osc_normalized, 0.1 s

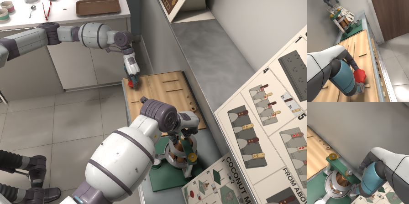R 858 -253 263, 1 0 -100, 97 24 1, 23, tips 21 28 153, 22 89 155, 8 54 92. L 749 283 49, 1 -2 -100, -30 95 -2, 26, tips 21 -25 153, 23 -90 154, 9 -54 85. Base. Camera 633 -705 1027, 16 63 -76, 98 -22 2

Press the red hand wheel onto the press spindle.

[-0.122, -0.113, -0.013, -0.002, 0.003, 0.022, 0.61, 0.000, 0.000, 0.000, 0.000, 0.000, 0.000, 0.000, 0.000, 0.000, 0.025, -0.101, 0.053, -0.001, -0.001, 0.036, 0.81, 0.000, 0.000, 0.000, 0.000, 0.000, 0.000, 0.000, 0.000, -0.013, 0.000, 0.000, 0.000]
